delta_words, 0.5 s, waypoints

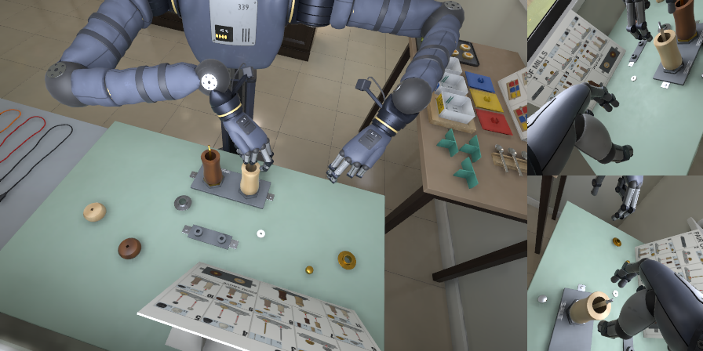R 16 528 409, 0 100 -1, 81 0 -58, 65, tips 15 7 124, 24 86 125, 6 86 125, -10 41 65, -22 40 59. L 252 519 378, 0 100 0, 76 0 65, 66, tips 15 -6 124, 24 -87 125, 7 -87 126, -10 -40 66, -21 -39 60. Base. Camera 711, 7 83 55, 100 -9 0

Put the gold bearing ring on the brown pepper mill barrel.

R up 25 ccw 11 open 1t500500500i500500500m500500500r500500500l500500500 L right 0 open 1t501500500i500499500m500500500r500500500l500500500 B501500500
